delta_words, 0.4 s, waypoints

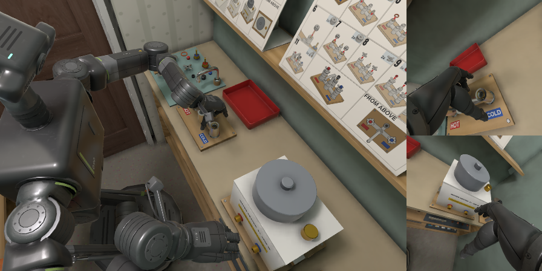R -3 598 113, 0 100 0, 99 0 17, 96, tips 15 -12 123, 21 106 124, 4 106 125, -13 107 122, -28 104 102. L 30 728 572, 0 100 0, -83 0 -56, 68, tips 15 10 124, 17 -103 125, 6 -43 78, -10 -40 66, -21 -39 60. Base. Camera 834, -2 82 57, 100 2 0

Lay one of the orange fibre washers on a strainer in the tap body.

R left 1 tipaway 0t500500500 L left 1 up 5 away 2 tipaway 0 close 7t500492500i498504500m500500496r500500500l500500500 B500500500
